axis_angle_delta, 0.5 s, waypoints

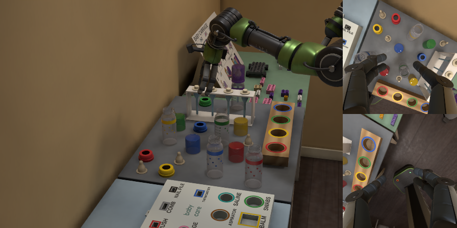R 541 -198 234, 0 0 -100, -50 -87 0, 57, tips 0 -38 145, 12 36 146, -12 36 146. L 747 256 234, 19 21 -96, 74 -67 0, 57, tips 0 38 146, 12 -36 146, -12 -36 146. Base. Camera -175 1285 831, 64 -62 -45, -71 -70 -5

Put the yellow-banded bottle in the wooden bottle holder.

right position: 0.0 -0.1 0.0; rotation: 0.80 0.60 0.03 0.1; gripper: 5.7; thumb: 0.0 0.0 0.0; index: 0.0 0.1 0.0; middle: 0.0 0.1 0.0
left position: 0.1 -0.1 0.0; rotation: -0.16 0.99 -0.02 0.1; gripper: 5.7; thumb: 0.0 0.0 -0.1; index: 0.0 0.0 0.0; middle: 0.0 0.0 0.0
base: 9.7 -11.7 9.8
